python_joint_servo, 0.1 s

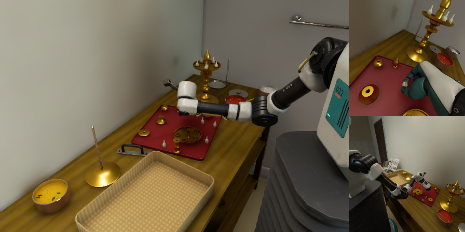R joints 16 31 79 -11 -93 115, 431 -572 62, 28 -14 -95, -45 -89 0, 4, tips 15 33 124, 16 60 125, 7 44 66, -10 41 60, -22 41 54. Torso joints 362. Base. Camera 423 505 728, 4 -84 -54, -100 -3 -2
arm.servo_j([0.275, 0.536, 1.382, -0.199, -1.616, 1.998])
arm.gripper.move(0.004)
arm.move_thumb(0.015, 0.033, 0.124)
arm.move_index(0.016, 0.060, 0.125)
arm.move_middle(0.007, 0.044, 0.066)
arm.move_ring(-0.010, 0.041, 0.060)
arm.move_little(-0.022, 0.041, 0.054)
torso.move(0.362)
base.move(0.000, 0.000, 0.000)

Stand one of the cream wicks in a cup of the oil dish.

arm.servo_j([0.116, 0.508, 1.651, -0.201, -1.683, 1.959])
arm.gripper.move(0.000)
arm.move_thumb(0.015, 0.039, 0.122)
arm.move_index(0.016, 0.055, 0.124)
arm.move_little(-0.021, 0.040, 0.054)
